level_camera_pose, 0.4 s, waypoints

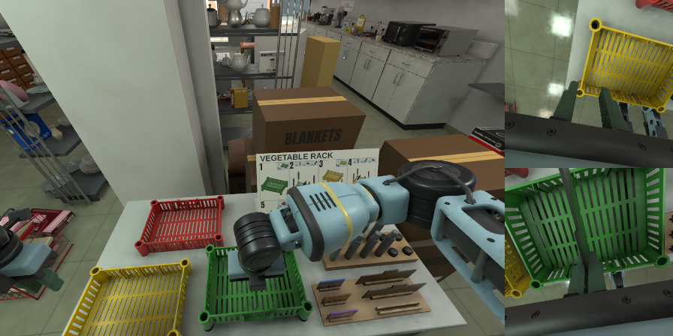R 6 522 202, -1 100 8, 100 0 9, 2. L -433 459 166, 0 100 -1, 100 0 9, 32. Base. Head -7 40. Camera 653, 0 64 77, 100 0 0
R502630300499600508600500509002 L392615291500600499600500509032 B500500500 E500500

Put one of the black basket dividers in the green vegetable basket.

R502633301499600508600500509000 L392615292
